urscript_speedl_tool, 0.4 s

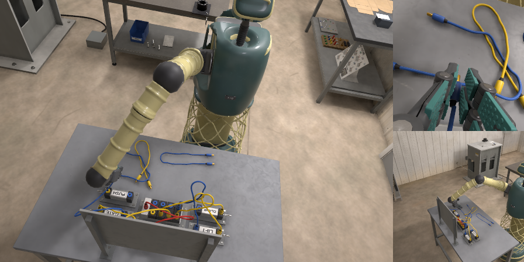R -240 1219 664, 15 81 57, 97 -1 -25, 13. Base. Camera 1299, 9 79 61, 99 -11 0

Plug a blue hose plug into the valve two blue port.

speedl(in_tool([-0.012, 0.266, -0.073, 0.04, -1.11, -0.08]), a=5)
rq_move(240)
set_base([0.000, 0.000, 0.000])
